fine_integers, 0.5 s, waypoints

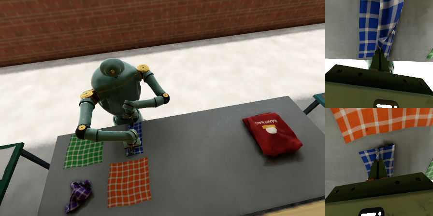R 551 -171 875, -13 -5 -99, -41 -91 10, 2. L 362 -70 878, 3 -12 -99, -57 -82 8, 2. Base. Camera 1094 -266 1955, -51 35 -78, 61 79 -4
55076,-17141,87460,29902,-6587,-1726,235,36178,-7010,87764,28985,-8955,924,240,0,0,0

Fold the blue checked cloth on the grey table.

54893,-16494,86261,27490,-10243,-3153,0,35827,-6048,86580,28376,-4444,1572,0,17,17,-4
